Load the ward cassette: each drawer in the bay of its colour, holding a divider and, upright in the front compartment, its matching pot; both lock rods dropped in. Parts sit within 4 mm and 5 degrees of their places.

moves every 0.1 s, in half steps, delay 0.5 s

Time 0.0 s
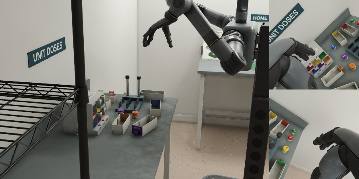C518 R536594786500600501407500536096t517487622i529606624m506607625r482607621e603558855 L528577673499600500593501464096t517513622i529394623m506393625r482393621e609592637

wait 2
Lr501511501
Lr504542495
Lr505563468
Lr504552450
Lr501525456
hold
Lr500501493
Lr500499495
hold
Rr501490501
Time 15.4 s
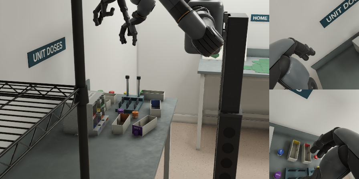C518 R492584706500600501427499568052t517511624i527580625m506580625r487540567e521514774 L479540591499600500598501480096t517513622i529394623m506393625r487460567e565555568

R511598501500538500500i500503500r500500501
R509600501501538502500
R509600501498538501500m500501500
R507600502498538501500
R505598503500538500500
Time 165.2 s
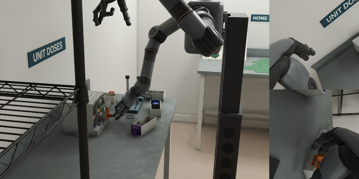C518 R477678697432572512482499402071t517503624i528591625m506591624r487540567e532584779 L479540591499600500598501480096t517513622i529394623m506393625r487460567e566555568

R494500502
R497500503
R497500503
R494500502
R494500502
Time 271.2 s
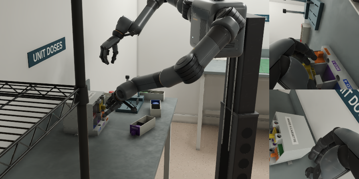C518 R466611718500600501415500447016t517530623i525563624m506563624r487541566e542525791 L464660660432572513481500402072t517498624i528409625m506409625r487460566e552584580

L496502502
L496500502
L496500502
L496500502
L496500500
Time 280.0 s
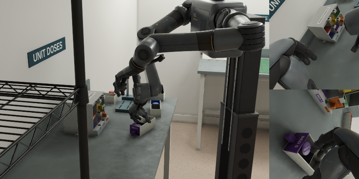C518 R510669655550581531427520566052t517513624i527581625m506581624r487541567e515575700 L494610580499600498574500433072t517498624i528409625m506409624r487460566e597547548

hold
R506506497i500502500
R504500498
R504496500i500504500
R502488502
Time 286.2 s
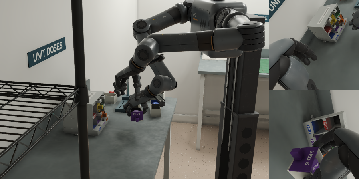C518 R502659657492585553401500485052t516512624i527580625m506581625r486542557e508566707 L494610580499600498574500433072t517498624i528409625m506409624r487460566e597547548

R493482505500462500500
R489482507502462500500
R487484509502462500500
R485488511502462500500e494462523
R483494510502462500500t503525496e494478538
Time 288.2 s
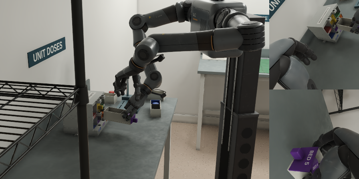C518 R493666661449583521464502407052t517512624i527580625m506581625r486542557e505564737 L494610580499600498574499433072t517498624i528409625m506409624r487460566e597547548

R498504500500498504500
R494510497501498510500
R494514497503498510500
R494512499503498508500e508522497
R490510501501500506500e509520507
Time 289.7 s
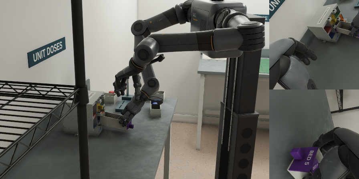C518 R488673662446581520465500406052t517512624i527580625m506581625r486542557e507571738 L494610580499600498574500433072t517498624i528409625m506409624r487460566e597547548

R496500502
R500500500
hold
hold
hold
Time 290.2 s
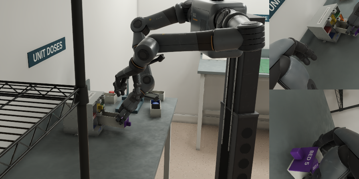C518 R485671663449584519465500406052t517512624i527580625m506581625r486542557e506568742 L494610580499600498574500433072t517498624i528409625m506409624r487460566e597547548

R499500494
R497500490
R492498497500496498500
R489498509500492498500
R486498519500488500500
R486498523500486500500e500482522
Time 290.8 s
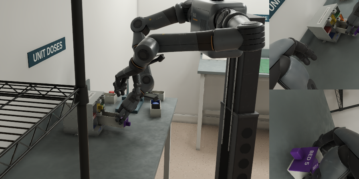C518 R485671663449584519465500406052t517512624i527580625m506581625r486542557e506568742 L494610580499600498574500433072t517498624i528409625m506409624r487460566e597547548

R484498525500486500500e500482522
R480498522500486500500
R470500519500490498500
R458498516500494500500
R450498513
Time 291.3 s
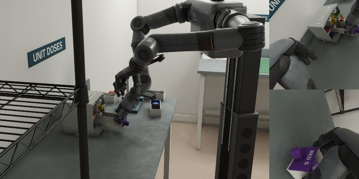C518 R482671665449585516471500404052t518512624i527580625m506580625r486542557e506566743 L494610580499600498574500433072t517498624i528409625m506409624r487460566e597547548

R450500513500500500500
R457500510e500500500
R467500507t500525496e500500498
R482500502e500500498
hold
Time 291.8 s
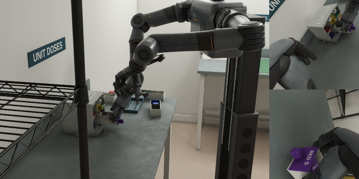C518 R474670670448585511480501402052t517512624i527580625m506580625r486542557e507564748 L494610580499600498574500433072t517498624i528409625m506409624r487460566e597547548

hold
hold
Rt502519498i500491499m500490498
Rt501507500i500497500m500497500
Rt500499500i500501500m500501500
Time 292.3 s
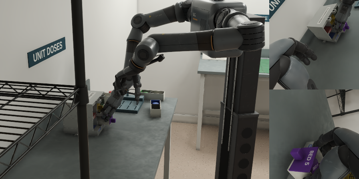C518 R465671671449585511480501402052t516512624i527580625m506581625r486542557e507564749 L494610580499600498574499433072t517498624i528409625m506409624r487460566e597546548

Rt500499500i500501500m500501500
Rt500499500i500502500m500502500
Rt500498500i500502500m500502500
Rt500495500i501506500m500505500r500499501
Rt500493500i501508500m500508500r500499505
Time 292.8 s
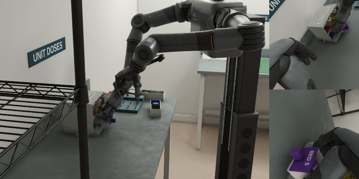C518 R465671671448585511480501402054t516511624i527581625m506581625r486542557e507564749 L494610580499600498574499433072t517498624i528409625m506409624r487460566e597547548

Rr500498506
Rt501497500r500498506
R504500500r500499505
R520502498t501500500
R539506494500500498500
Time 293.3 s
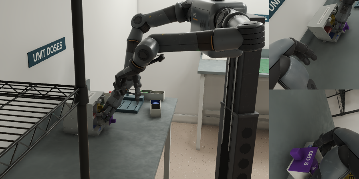C518 R465671671448585511480501402060t516507624i527584625m506584625r487542557e507564749 L494610580499600498574500433072t517498624i528409625m506409624r487460566e597547548

R557510490
R569510489498500498500r500500501e500506496
R563510492
R544508500500502498500
R528514521
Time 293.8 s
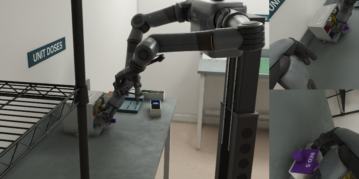C518 R468671671448585511480501402072t517502624i528591625m506591625r487540566e507564749 L494610580499600498574499433072t517498624i528409625m506409624r487460566e597547548

R516514542
R509514549
R508512543e511500529
R504506524e505498513
Re502498504
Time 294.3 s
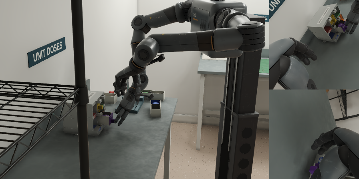C518 R483674670450586511479501402072t517502624i528591625m506591625r487540567e508566748 L494610580499600498574500433072t517498624i528409625m506409624r487460566e597547548

hold
hold
R500500500
hold
R500500502
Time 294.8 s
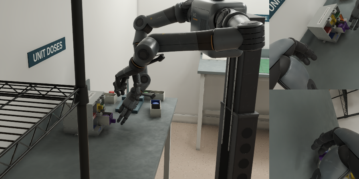C518 R485676679450586511479500402072t517502624i528591625m506591625r487540567e510567755 L494609580499600498574499433072t517498624i528409625m506409624r487460566e597547548

R498500500500500502500
R496500500500500504500
R494500499500500504500
R494502501502500504500
R496502502502498504500
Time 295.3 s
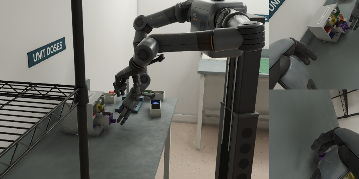C518 R485676679450586511479501402072t517502624i528591625m506591625r487540567e511567755 L494610580499600498574499433072t517498624i528409625m506409624r487460566e597547548

R498500502502498504500
R496500500500500504500
R496500500500500504500
R496500500502500504500
R496502502502500504500
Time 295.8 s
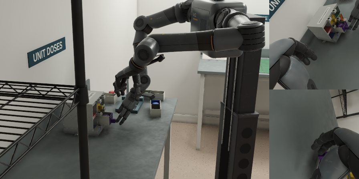C518 R483677679448584512479500402072t517502624i528591625m506591625r487540567e511567755 L494610580499600498574500433072t517498624i528409625m506409624r487460566e597547548

R496502502500500504500
R496500502500500504500
R496500500502500504500
R496500500502500504500
R496500502
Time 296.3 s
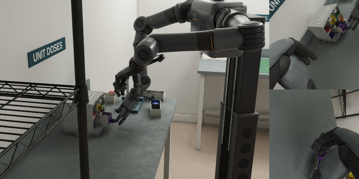C518 R482677679444582512480500402072t517502624i528591625m506591625r487540567e511568755 L494610580499600498574500433072t517498624i528409625m506409624r487460566e597547548

R496502502500500504500
R496502502502500504500
R496500500502500504500
R494500499502500504500e497498494
R496500502500500504500e497500494
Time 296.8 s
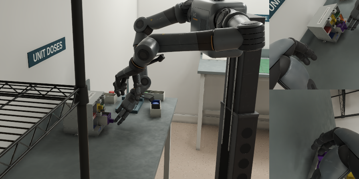C518 R481677679441580512480500402072t517502624i528591625m506591625r487540567e511569754 L494610580499600498574500433072t517498624i528409625m506409624r487460566e597547548

R496500502500500504500
R496500502502500504500
R496502500502500504500
R496502500500500504500
R496500502500500504500
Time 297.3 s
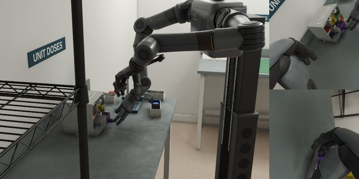C518 R480677680439578513480500402072t517502624i528591625m506591625r487540567e511570754 L494610580499600498574500433072t517498624i528409625m506409624r487460566e597547548

R496500502502500504500
R496500502502500504500
R496502500502500504500
R494502501
R496500502500500502500
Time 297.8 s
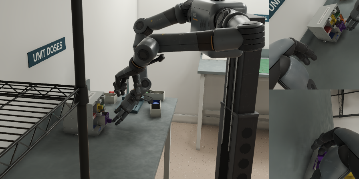C518 R478677680436575513480500402072t517502624i528591625m506591625r487540567e511570753 L494610580499600498574500433072t517498624i528409625m506409624r487460566e597547548

R498498500500500502500
R500500500
R500500500
hold
hold
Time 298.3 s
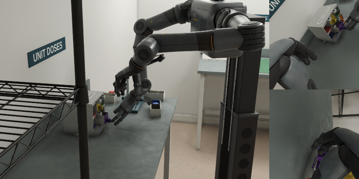C518 R477677680433573514480500402072t517502624i528591625m506591625r487540567e511571752 L494610580499600498574500433072t517498624i528409625m506409624r487460566e597547548

R498500500
R496500502500502500500
R494500501
R496500502
R496498502
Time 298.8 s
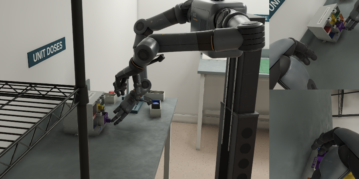C518 R477677680433573514480500402072t517502624i528591625m506591625r487540567e511571752 L494610580499600498574500433072t517498624i528409625m506409624r487460566e597547548

R496498502
R494500501
hold
R496500502
R496500502
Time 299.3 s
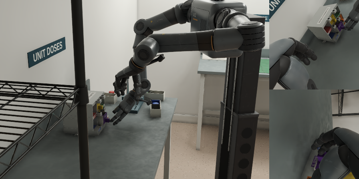C518 R476677680433573514479500402072t517502624i528591625m506591625r487540567e511571752 L494610580499600498574500433072t517498624i528409625m506409624r487460566e597547548

R494500501
R496500502
R496498502
R496498502
R494500501
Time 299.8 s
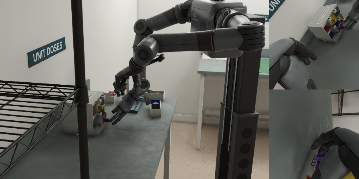C518 R475677681433573514479500402072t517502624i528591625m506591625r487540567e511571752 L494610580499600498574500433072t517498624i528409625m506409624r487460566e597547548

hold
R496500502
R496500502
R494500501
R496500502
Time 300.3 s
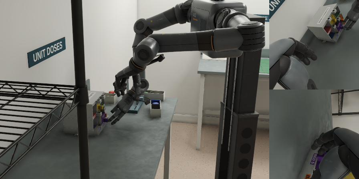C518 R473677681433573514479500402072t517502624i528591625m506591625r487540567e511571753 L494610580499600498574500433072t517498624i528409625m506409624r487460566e597547548

R496500502
R496500502
R496500502
R496500502
R494500501
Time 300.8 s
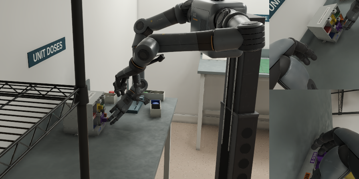C518 R472677681433573514479500402072t517502624i528591625m506591625r487540567e511571753 L494610580499600498574500433072t517498624i528409625m506409624r487460566e597547548

R494500501
R496500502
R496498502
R496498502
R494500501
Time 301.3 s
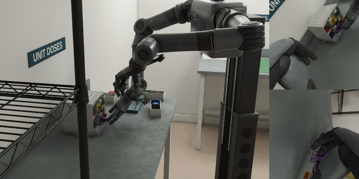C518 R471677682433573514479500402072t517502624i528591625m506591625r487540567e511571753 L494610580499600498574500433072t517498624i528409625m506409624r487460566e597547548

R496500502
R496500502
R496500502e497496494
R496500502
R496500502
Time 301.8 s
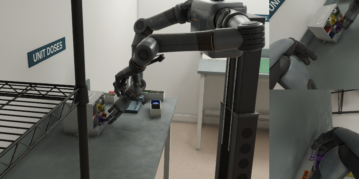C518 R469677682433573514479500402072t517502624i528591625m506591625r487540567e511571753 L494610580499600498574500433072t517498624i528409625m506409624r487460566e597547548

R496500502
R496500502
R496500502
hold
hold
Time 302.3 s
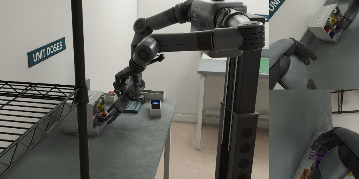C518 R468677682433573514479500402072t517502624i528591625m506591625r487540567e511570752 L494610580499600498574500433072t517498624i528409625m506409624r487460566e597546548

hold
R517498496500498498500
R533496489
R543490488
R543486490500502504500
R528482497500508502500
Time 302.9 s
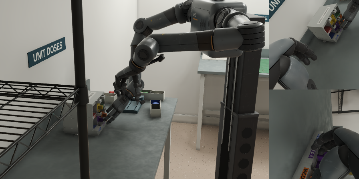C518 R467677683433573514479500402072t517502624i528591625m506591625r487540567e511570752 L494610580499600498574500433072t517498624i528409625m506409624r487460566e597546548

R512480503500516498500e496492500
R501474510498526496500e495484506
R504474520499532492500e499488510
R507476529497536492500e502490516
R511480535497536494500e506494519
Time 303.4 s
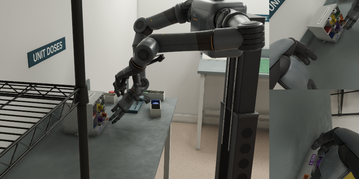C518 R475675680433573514479500402072t517502624i528591625m506591625r487540567e511570753 L494610580499600498574499433072t517498624i528409625m506409624r487460566e597546548

R512486539497536494500e508498519
R512490539495536493500e508502517
R510496539495538493500
R508496539495538493500
R508496541495538493500
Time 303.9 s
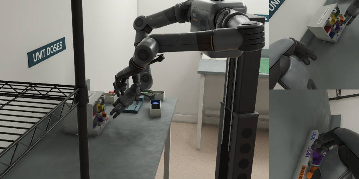C518 R478669685442576528457500410072t517502624i528591625m506591625r487540567e511567756 L494610580499600498574500433072t517498624i528409625m506409624r487460566e597547548

R510498543495536493500
R508500541492536495500e511502515
R506500541492536495500e509498515
R506500541492538495500
R506500543492538497500
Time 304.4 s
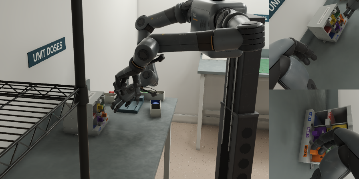C518 R481667696459581542429500430072t517502624i528591625m506591625r487540567e513568761 L494610580499600498574500433072t517498624i528409625m506409624r487460566e597547548

R504498545492536497500
R502498544492536497500
R502500544492538497500
R500500544492538499500e509494515
R498498544492536499500
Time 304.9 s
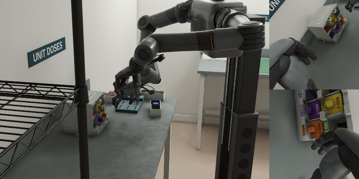C518 R484667707479586547409501458072t517502624i528591625m506591625r487540567e517568766 L494610580499600498574500433072t517498624i528409625m506409624r487460566e597547548

R496498544492536499500
R494500544492536501500
R494500544492536501500
R492498543492538501500
R488500543494538501500
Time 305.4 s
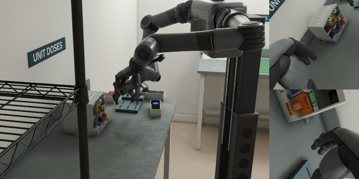C518 R485667719497590544400501492072t517502624i528591625m506591625r487540567e520568772 L494610580499600498574500433072t517498624i528409625m506409624r487460566e597547548

R486500543494536503500
R484500543492536503500e505492509 L500500500
R484500543492536503500e503488508
R482498538493536505500
R480498540493536505500
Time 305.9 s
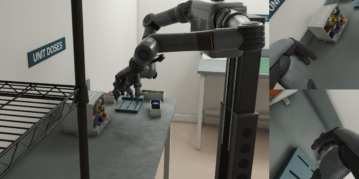C518 R484667730510593535403501526072t517502624i528591625m506591625r487540567e524566777 L494610580499600498574500433072t517498624i528409625m506409624r487460566e597547548

R478500540493536505500
R476500538493536505500
R474498536495538506500
R474498536495538508500
R475500534495536508500
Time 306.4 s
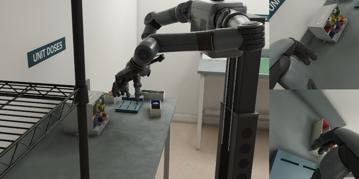C518 R480667741517596524418501557072t517502624i528591625m506591625r487540567e526564779 L494610580499600498574500433072t517498624i528409625m506409624r487460566e597547548

R473500533495536508500
R473500531497536508500e493502491
R473500531497536508500e489502489
R469498531497536508500
R469498531497538508500
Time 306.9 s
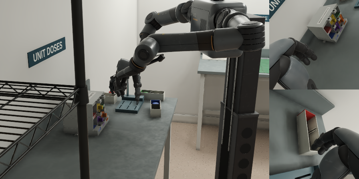C518 R474667751518598512442501582072t517502624i528591625m506591625r487540567e527565780 L494610580499600498574500433072t517498624i528409625m506409624r487460566e597547548

R471500531499538510500
R471500531499536510500
R471500529499536508500
R469500527501536508500
R469502527501536508500
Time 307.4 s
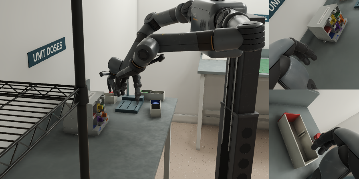C518 R466667759514599503473501596072t517502624i528591625m506591625r487540567e526566778 L494610580499600498574500433072t517498624i528409625m506409624r487460566e597547548

R474504524501532508500
R478506520501526506500
R487512513502516504500
R495518506502508502500
hold
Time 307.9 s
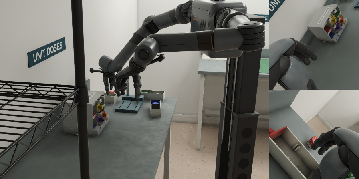C518 R458667767506600499507501600072t517502624i528591625m506591625r487540567e523569774 L494609580499600498574500433072t517498624i528409625m506409624r487460566e597547548

R500504500
hold
hold
hold
Re508512501
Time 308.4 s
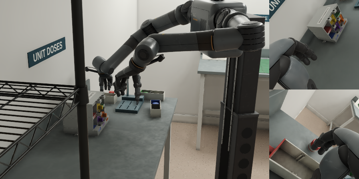C518 R453670772501600499527501596072t517502624i528591625m506591625r487540567e520574767 L494610580499600498574499433072t517498624i528409625m506409624r487460566e597547548

Re518530500
Re524542498
Re525544494
Re525544490
Re524544484
Re522542480
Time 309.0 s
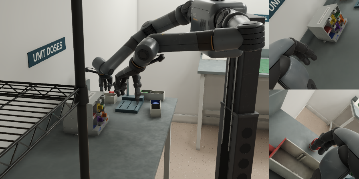C518 R453670772501600499527501596072t517502624i528591625m506591625r487540567e521575767 L494609580499600498574500433072t517498624i528409625m506409624r487460566e597547548

R502502500e520540476
Re519540472
Re517538470
Re515534467
R500500500e512530463
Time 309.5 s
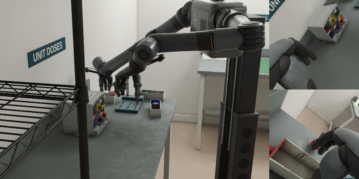C518 R453670772501600499527501596072t517502624i528591625m506591625r487540567e527587765 L494609580499600498574499433072t517498624i528409625m506409624r487460566e597547548

R502502500500502500500e510528461
Re507518473
hold
hold
R500500502
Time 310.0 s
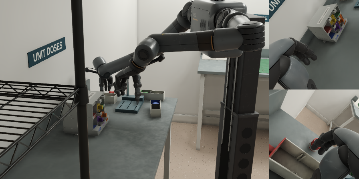C518 R452670772501600499527501596072t517502624i528591625m506591625r487540567e532597757 L494610580499600498574499433072t517498624i528409625m506409624r487460566e597547548

hold
R500502500
R498514498
R498526498
R498532498502500500500
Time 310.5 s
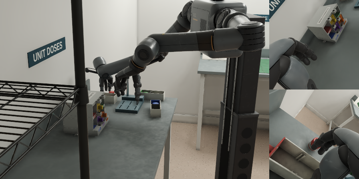C518 R453671772501600499528501596072t517502624i528591625m506591625r487540567e533601752 L494610580499600498574500433072t517498624i528409625m506409624r487460566e597547548

R498530498502498502500
R500520500
hold
hold
hold
